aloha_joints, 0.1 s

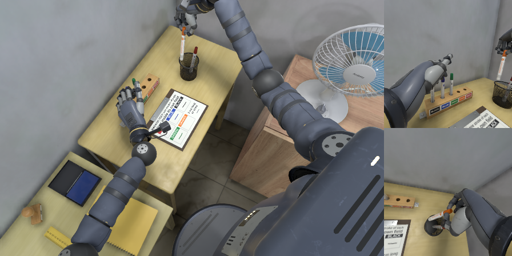R joints 57 30 -8 70 35 -92 8, 678 -382 221, -5 17 -98, 99 -12 -7, 2, tips 19 33 107, 18 57 108, 7 44 66, -10 40 59, -21 40 53. L joints 56 17 -84 90 -28 -44 130, 619 -117 140, 47 -70 -55, -83 -13 -54, 0, tips 64 -96 80, 23 -70 99, 5 -72 105, -13 -67 100, -30 -60 85. Torso joints 643. Base. Camera 192 112 869, 28 -34 -90, -72 -70 4
[0.982, 0.302, -1.474, 1.576, -0.490, -0.766, 2.271, 0.00, 0.064, -0.096, 0.080, 0.023, -0.070, 0.099, 0.005, -0.072, 0.105, -0.013, -0.067, 0.100, -0.030, -0.060, 0.085, 0.991, 0.529, -0.142, 1.218, 0.607, -1.601, 0.138, 0.02, 0.019, 0.033, 0.107, 0.018, 0.057, 0.108, 0.007, 0.044, 0.066, -0.010, 0.040, 0.059, -0.021, 0.040, 0.053, 0.643, 0.000, 0.000, 0.000]

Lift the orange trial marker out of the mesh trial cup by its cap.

[0.982, 0.303, -1.474, 1.577, -0.489, -0.766, 2.271, 0.00, 0.064, -0.096, 0.080, 0.023, -0.070, 0.099, 0.005, -0.072, 0.105, -0.013, -0.067, 0.100, -0.031, -0.060, 0.086, 0.918, 0.509, -0.038, 1.306, 0.705, -1.624, 0.201, 0.00, 0.018, 0.044, 0.100, 0.021, 0.045, 0.100, 0.007, 0.044, 0.064, -0.010, 0.041, 0.057, -0.021, 0.041, 0.052, 0.643, 0.000, 0.000, 0.000]
